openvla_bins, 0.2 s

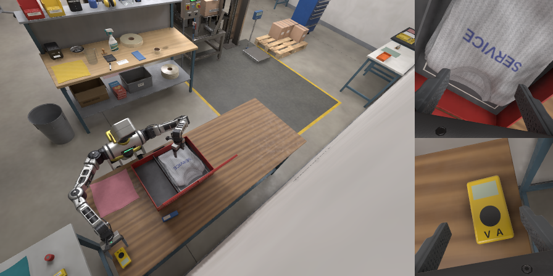R -549 703 1189, 30 86 41, -74 48 -47, 90. L -220 112 1507, -3 69 72, 50 -61 61, 85. Base. Camera 1512, 13 -59 -80

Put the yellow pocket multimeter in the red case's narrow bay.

128 133 128 129 127 128 220 128 128 128 128 128 128 197 128 128 128
